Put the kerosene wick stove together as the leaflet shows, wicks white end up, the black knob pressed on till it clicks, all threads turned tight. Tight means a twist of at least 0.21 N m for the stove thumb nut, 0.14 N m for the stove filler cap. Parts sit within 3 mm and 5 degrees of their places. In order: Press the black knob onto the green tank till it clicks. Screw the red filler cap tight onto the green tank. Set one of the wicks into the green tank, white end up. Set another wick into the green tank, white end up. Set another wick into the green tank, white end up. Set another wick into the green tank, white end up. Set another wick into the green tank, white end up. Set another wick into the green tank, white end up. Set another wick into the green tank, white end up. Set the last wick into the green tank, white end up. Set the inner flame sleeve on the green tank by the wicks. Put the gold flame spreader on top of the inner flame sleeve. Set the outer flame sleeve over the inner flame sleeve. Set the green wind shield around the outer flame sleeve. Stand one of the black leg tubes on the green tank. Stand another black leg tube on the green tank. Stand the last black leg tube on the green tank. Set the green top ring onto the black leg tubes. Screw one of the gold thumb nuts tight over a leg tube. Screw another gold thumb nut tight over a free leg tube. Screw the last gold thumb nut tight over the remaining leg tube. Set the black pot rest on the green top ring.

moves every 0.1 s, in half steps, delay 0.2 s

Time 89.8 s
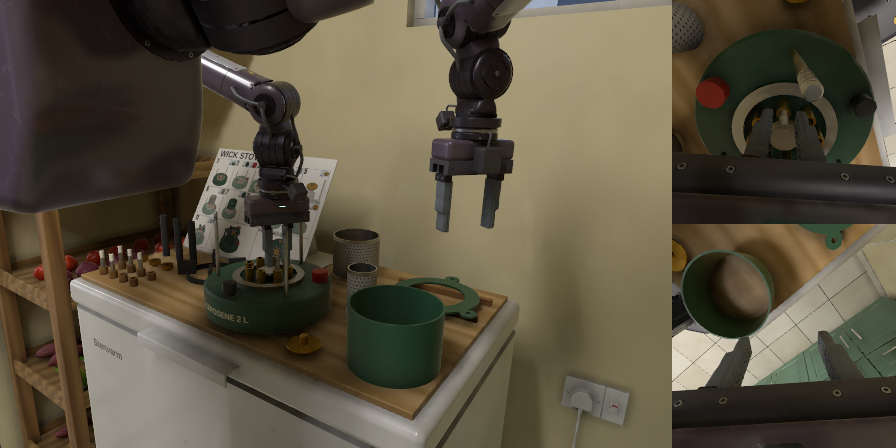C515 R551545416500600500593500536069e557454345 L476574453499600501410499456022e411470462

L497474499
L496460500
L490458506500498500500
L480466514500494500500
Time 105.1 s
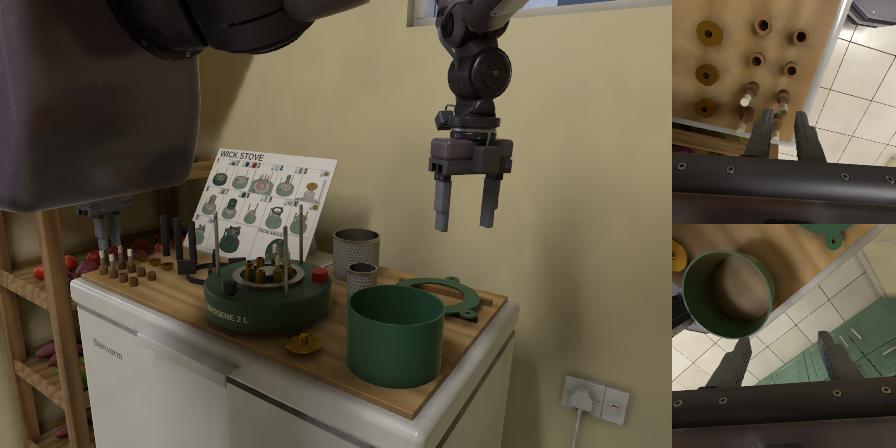C515 R551544416500600500593500536069e557454345 L375581496500600500459500409022e334475446

L501534497e513518510
L499530498e511518511
L499518498
hold
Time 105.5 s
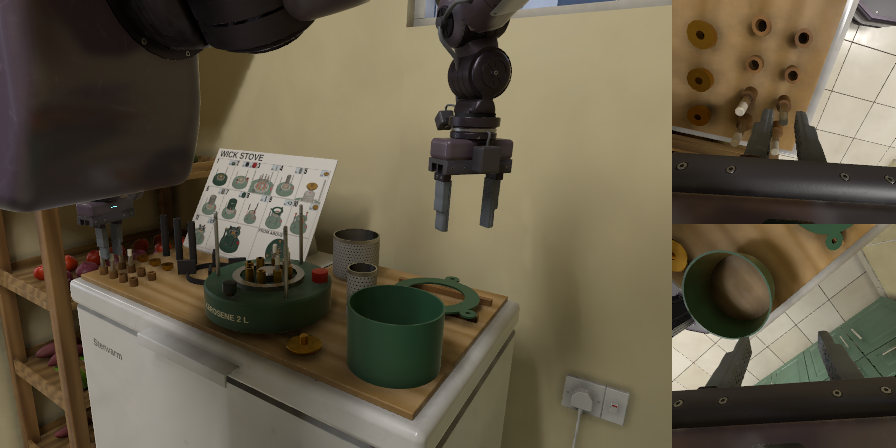C515 R551544416500600500593500536069e557454345 L376587496500600500459500409022e335477447

hold
hold
L499498496501500502485
hold
hold
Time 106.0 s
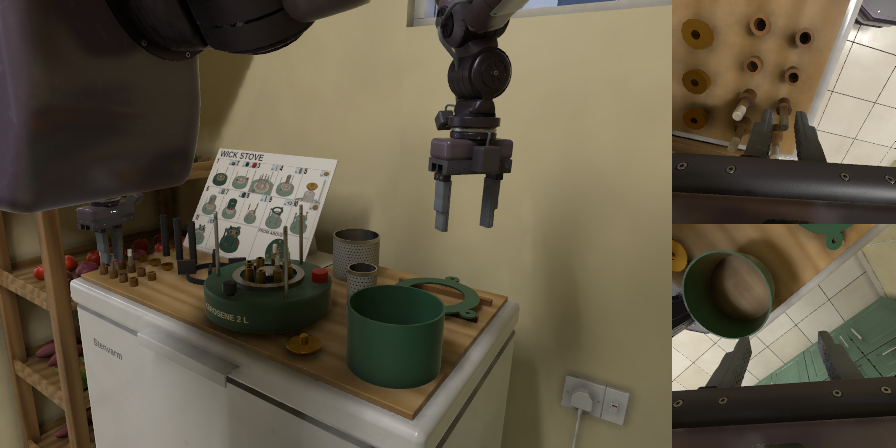C515 R551544416500600500593500536069e557454345 L376589496501600500459501409022e335478448

hold
hold
hold
hold
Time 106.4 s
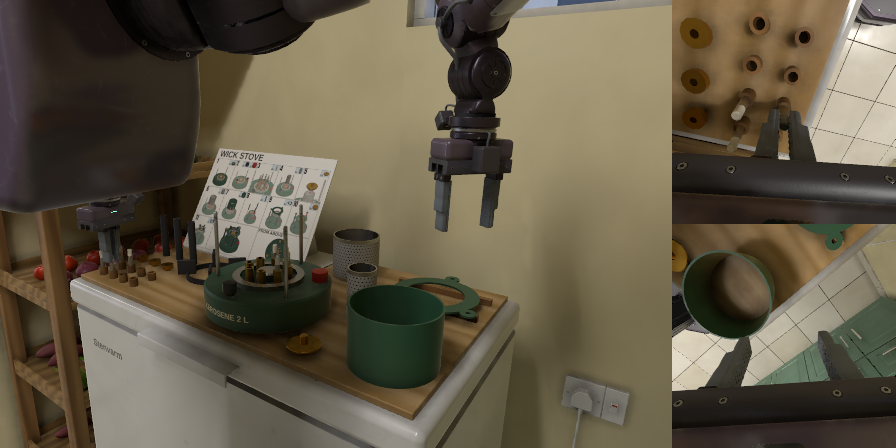C515 R551544416500600500593500535069e557454345 L375589496500600501459500409009e335478448

hold
L499496498
L499490498
L501474497
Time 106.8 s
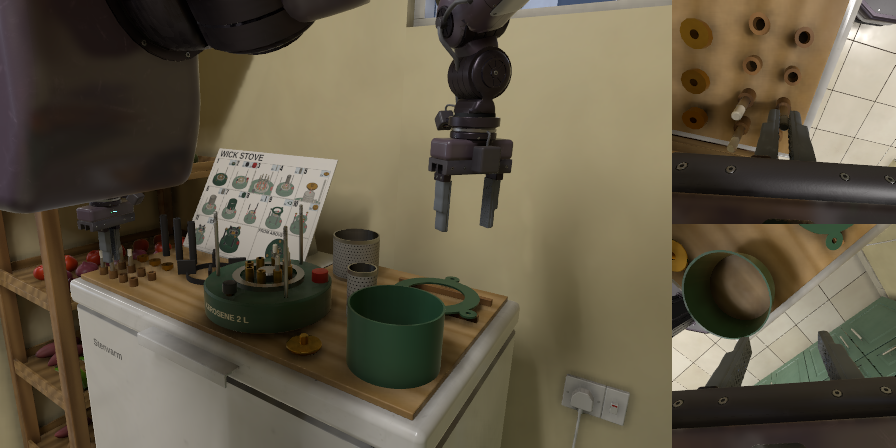C515 R551544416500600500593500536069e557454345 L375589496500600501459500409009e335478448

L503458497
L510448498
L523448499500502500500
L552452501500504500500
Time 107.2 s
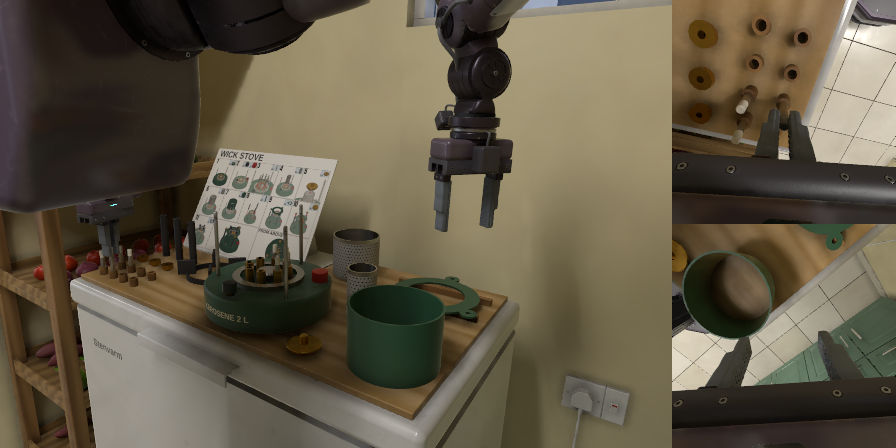C515 R551544416500600500593500536069e557454345 L376584496500600501459501409009e334477446

L580456500500506500500
L592462498498506501500
L596466492498506501500
L598470487500506500500e559484539
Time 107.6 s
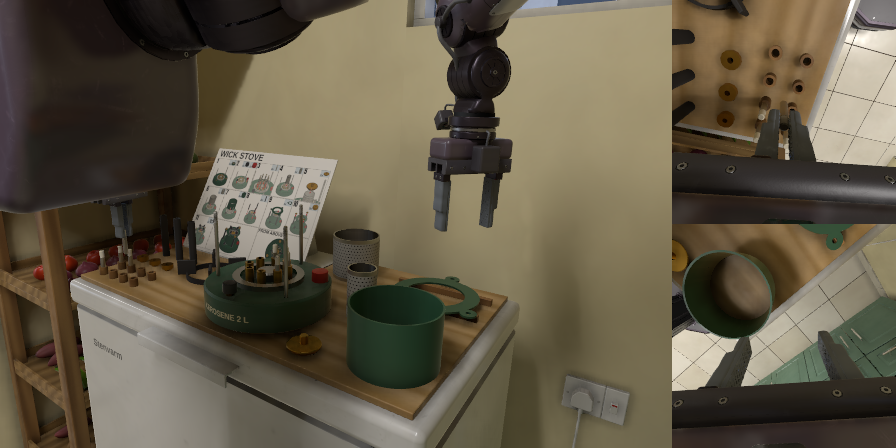C515 R551544416500600500593500535069e557454345 L386573496500600501457501410009e337475449

L598474480500506500500e567484538
L595476475500508500500e565490534
L594478471500508500500e568492531
L594480465499508498500e573480527
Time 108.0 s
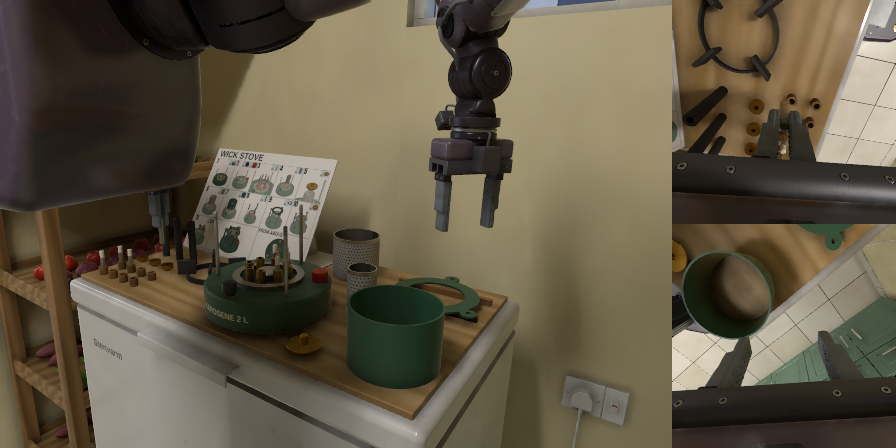C515 R551544416500600500593500536069e557454345 L408567494500600500453500412009e350471458

L591482459499508498500e578476523
L589482454500506500500e572484519
L587484448500506500500e571490515
L582488441500508500500e579480509
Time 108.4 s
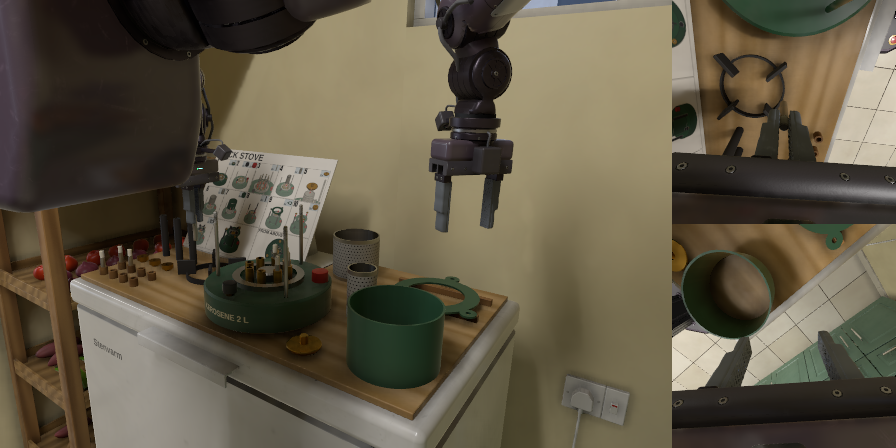C515 R551545416500600500593500535069e557454345 L429563487500600500447500415009e364468463

L578490437500508500500e578478506
L574492432499508498500e570490502
L570494427499508498500
L567496426500506500500
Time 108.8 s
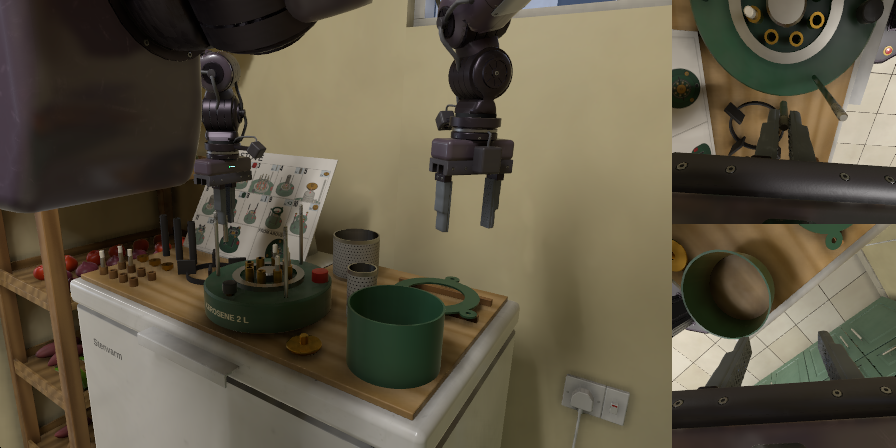C515 R551544416500600500593500536069e557454344 L448560475499600500443500418009e380463465

L561502426500506500500e578490490
L548510436499506498500e566484487
L532514451e548504492
L515522473500502500500e529518497
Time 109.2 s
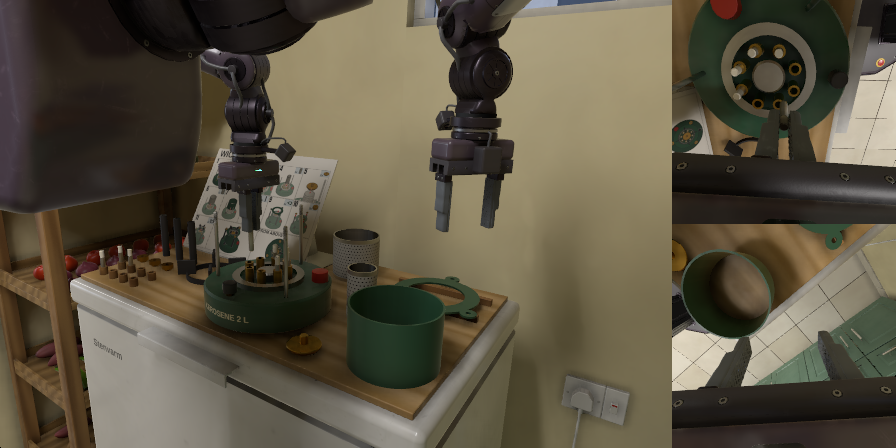C515 R551544416500600500593500536069e557454344 L464560458499600500438500421009e396462464

L501526493e514514499
L496518500e504510500
hold
hold
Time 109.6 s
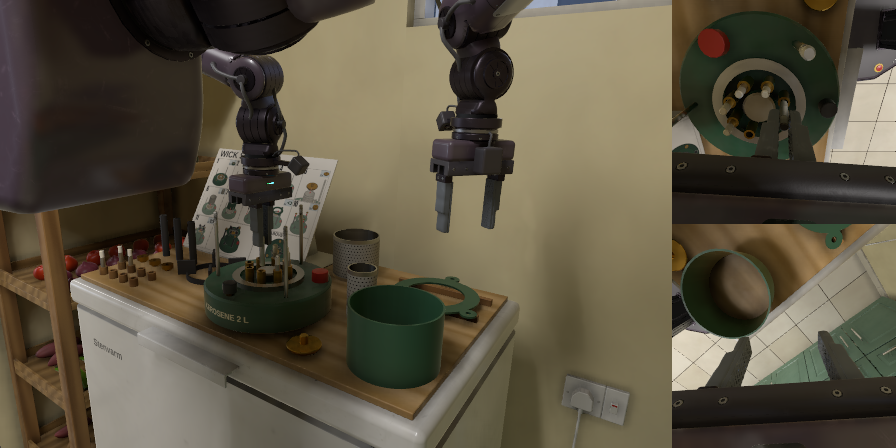C515 R551545416500600500594500535069e557454345 L469564452499600500437500422009e403464463

hold
hold
hold
L494500500
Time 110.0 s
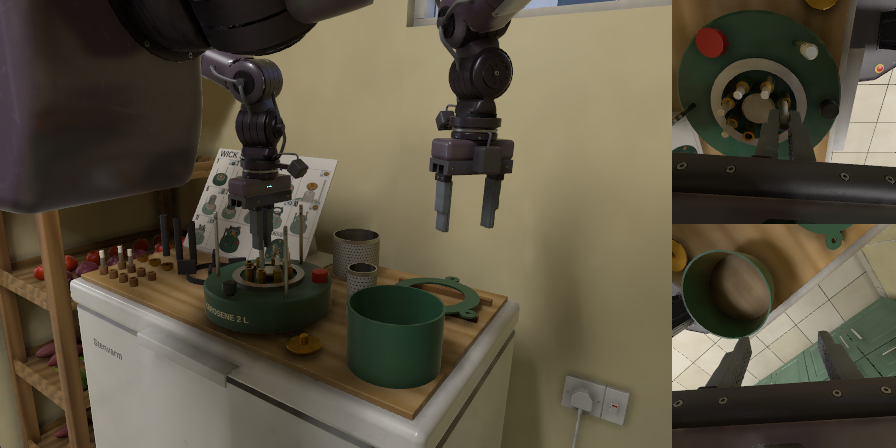C515 R551544416500600500593500536069e557454344 L469565452500600500437500422009e403464463

hold
hold
hold
hold
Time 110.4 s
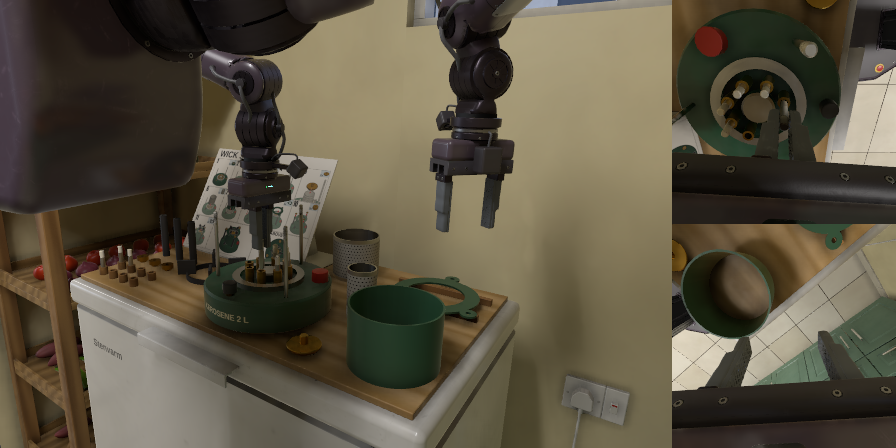C515 R551545416500600500593500535069e557454344 L468565452500600500437500422009e403464463

L496500500
L496502500502500499500
L496504500
L497504499
L497506499
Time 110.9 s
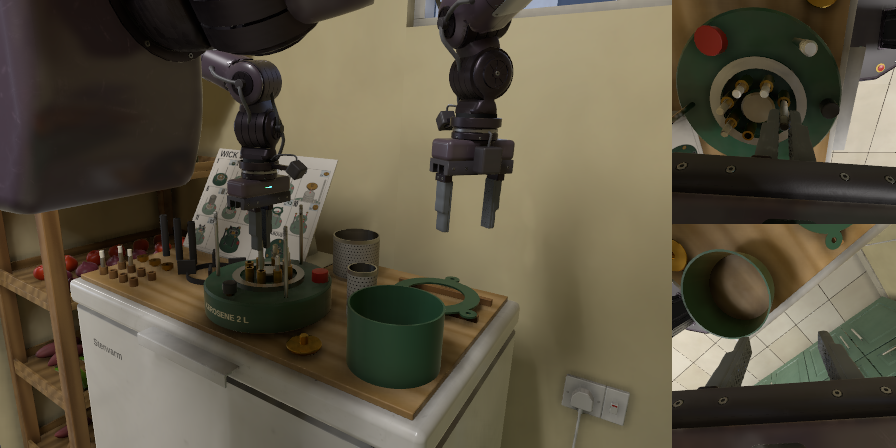C515 R551545416500600500593500536069e557454344 L468566452500600501437500422009e402464464

L497508499
L497510499
L497510499
L496510500
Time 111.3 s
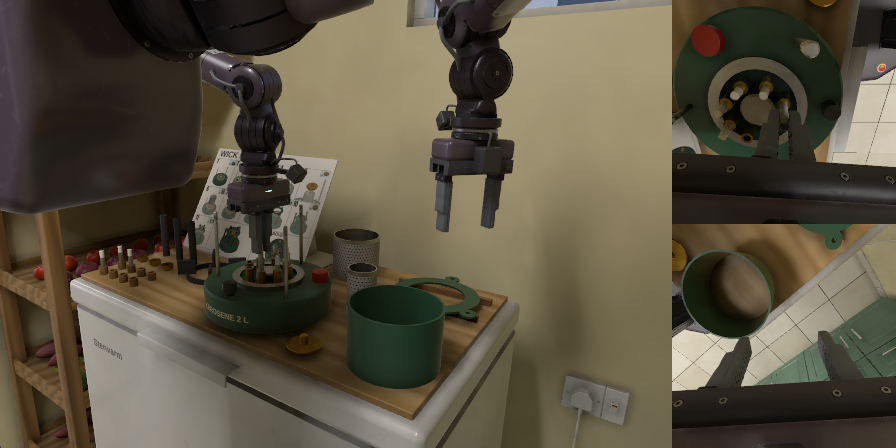C515 R551545416500600500593500536069e557454344 L468568452500600501437500422009e403465464

L496510500
L497510499
L497510499
L497510499
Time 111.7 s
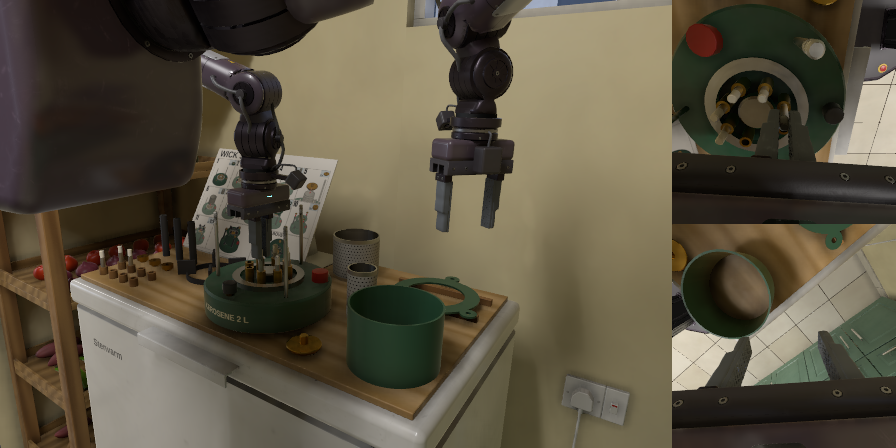C515 R551545416500600500593500535069e557454344 L468570452500600501437500422009e403467464

L497508499
L497508499
L497510499
L497508499
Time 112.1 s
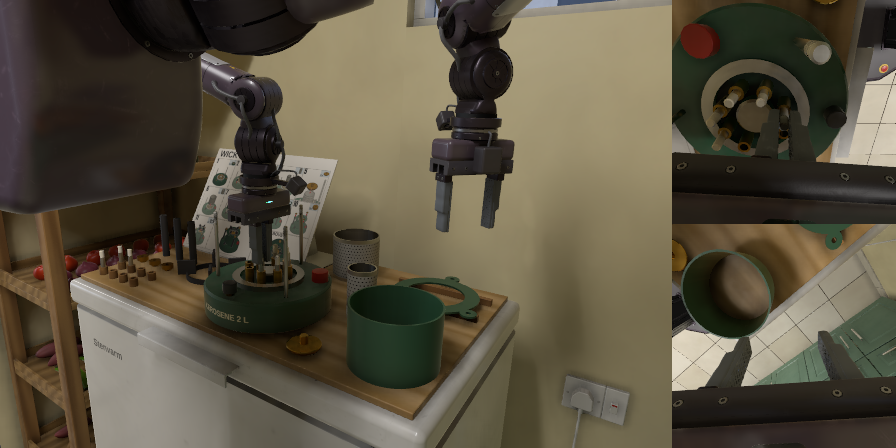C515 R551545416500600500593500536069e557454344 L468573452500600501437500422009e404468464

hold
hold
L497500499500500500513
hold
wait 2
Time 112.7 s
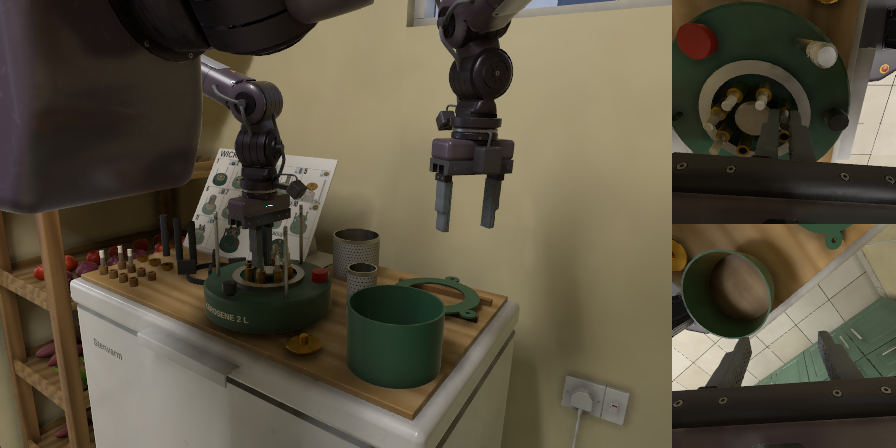C515 R551544416500600500593500536069e557454344 L468574452500600501437500422009e404469464

hold
hold
L496496500
L496492500
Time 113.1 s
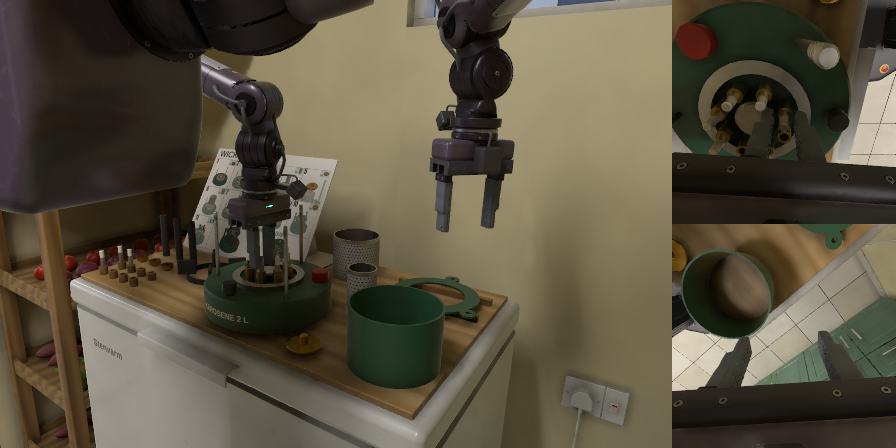C515 R551545416500600500593500535069e557454344 L468574452499600501437500422022e404470464

L497474499
L496454500
L489450511
L483456526500498500500
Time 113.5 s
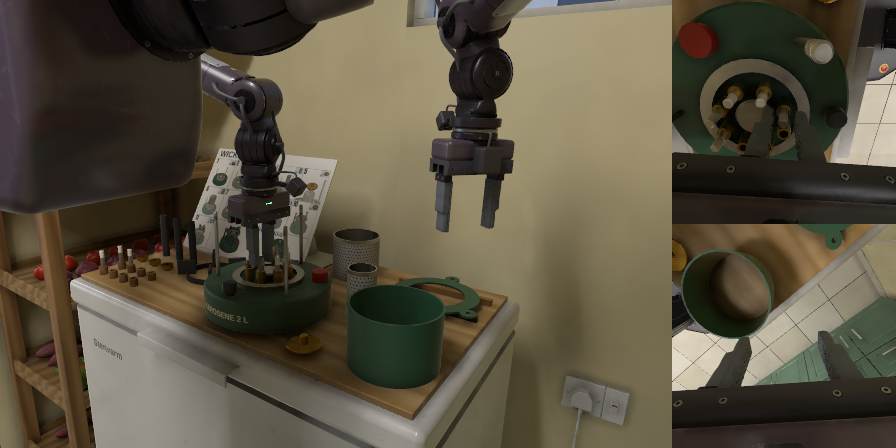C515 R551545416500600500593500536069e557454344 L468573452499600501437500422022e404468464

L465464553500494500500e465476503
L449474576500494500500e450480505
L437484585500494500500e439488505
L430492584500492500500e441492502
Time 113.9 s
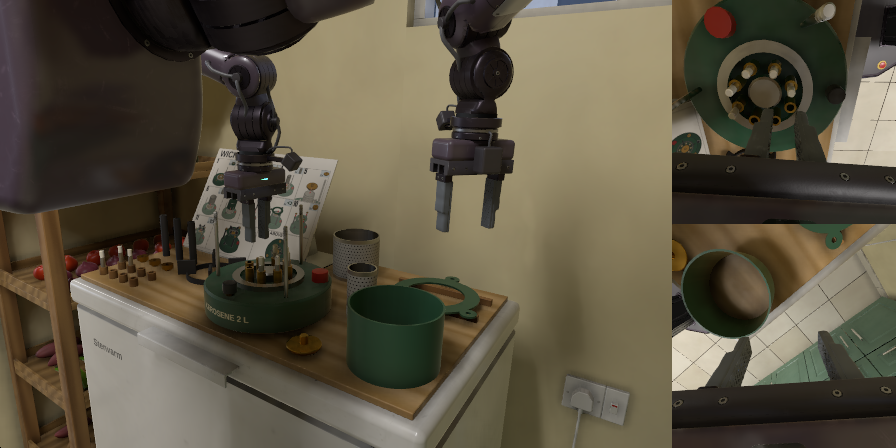C515 R551544416500600500593500535069e557454345 L464562459499600501439500421022e397462464

L426496579500492500500
L422500574500492500500
L418504569500492500500
L414508564500492500500
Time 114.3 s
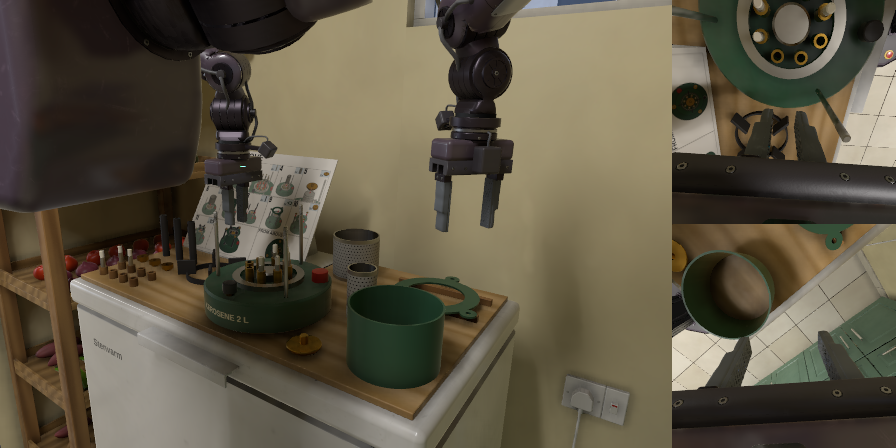C515 R551544416500600500593500536069e557454344 L450560477500600500443500418022e383460465

L407510559500492500500e445504492
L405512553502492499500e446504489
L401514544502492499500e450506488
L401516537500492500500e447518487
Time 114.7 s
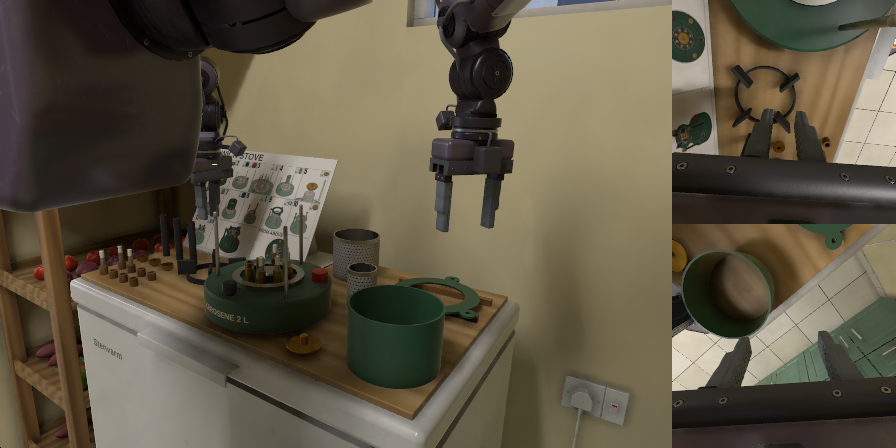C515 R551544416500600500593500535069e557454344 L431562492500600500448500415022e369461463

L399520532500492500500e442532484
L396524524500492500500e445528481
L398526519500494500500e448524478
L400530514500494500500e452530478
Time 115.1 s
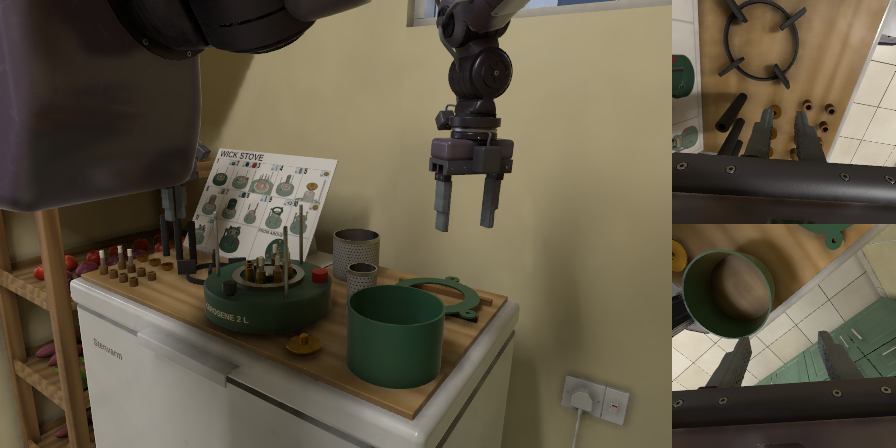C515 R551544416500600500593500536069e557454344 L409566501500600500453500412022e355465460

L409538508501494502500
L423544502501494502500
L454544499e487526494
L482536498e499526503
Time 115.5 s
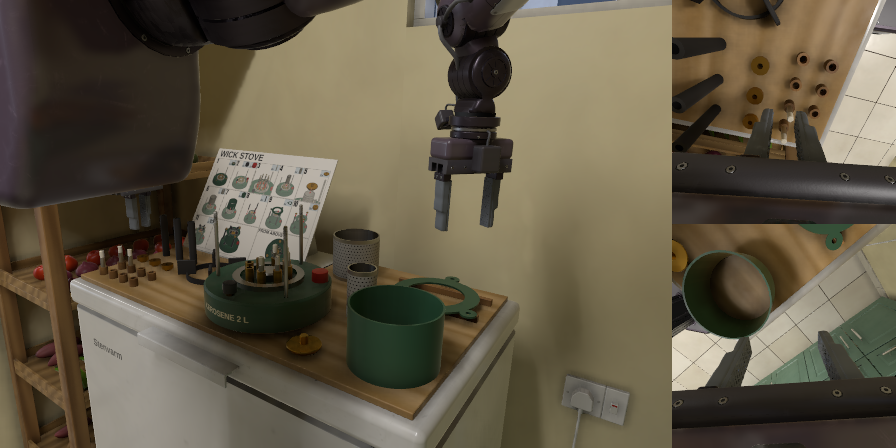C515 R551544416500600500593500536069e557453345 L387573505500600500458500409022e344471454

L497520499e507512508
hold
hold
hold
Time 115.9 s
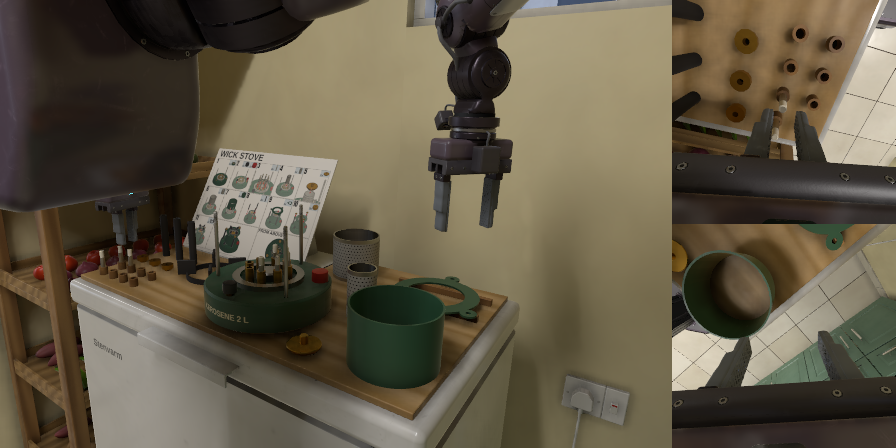C515 R551544416500600500593500536069e557454345 L381581505500600500459500409022e342475453

hold
hold
L501498497
L503498497
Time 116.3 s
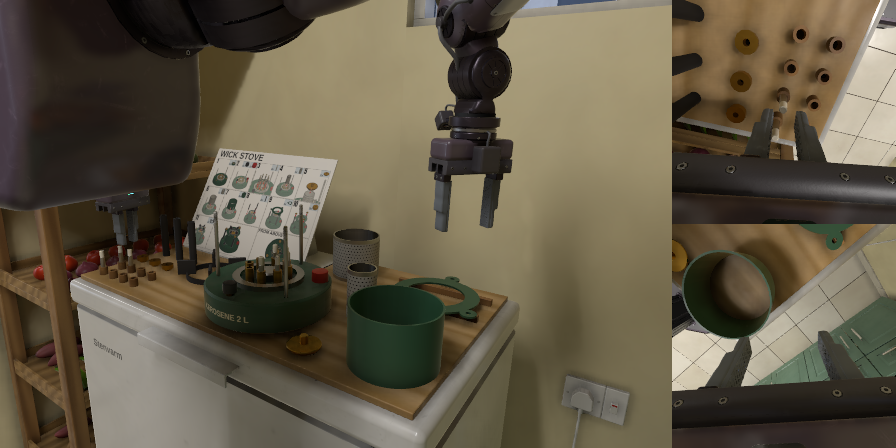C515 R551544416500600500593500536069e557454345 L381581505500600500459500409022e342475453

hold
hold
hold
L501516497
L503532497
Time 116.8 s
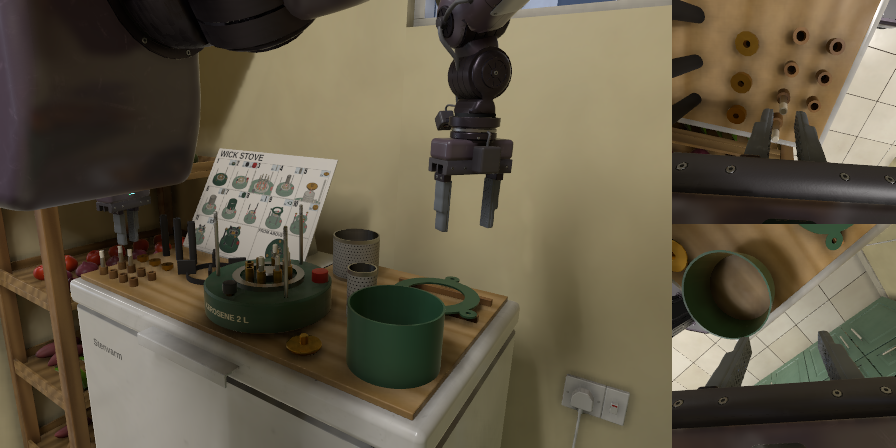C515 R551544416500600500593500536069e557454345 L381581505500600500459500409022e342475453

L501534497
L499528498
L500516496
hold
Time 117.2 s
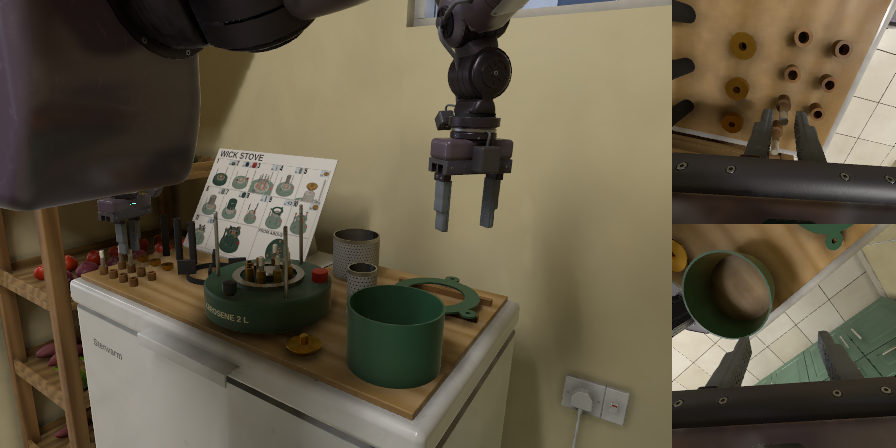C515 R551544416500600500593500535069e557454345 L382587505500600500459500409022e344477454

L499498498
hold
L499498498499500498486
hold
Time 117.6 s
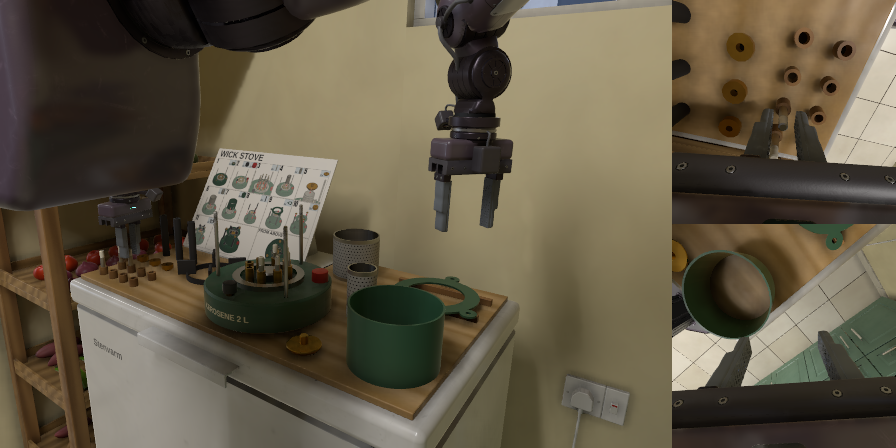C515 R551544416500600500593500536069e557454345 L382589505500600500459500409022e345478455

hold
hold
hold
hold
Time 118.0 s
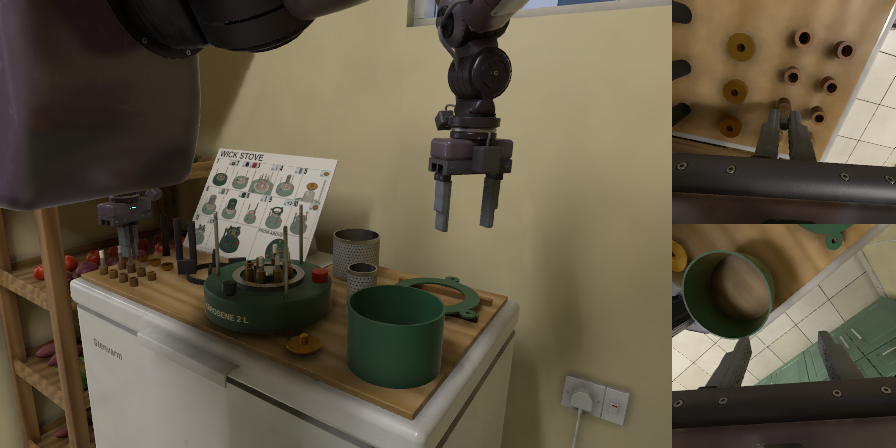C515 R551544416500600500593500535069e557454345 L382589505501600499459500409009e345478455

L499498498501500502497
hold
hold
hold
L499492496
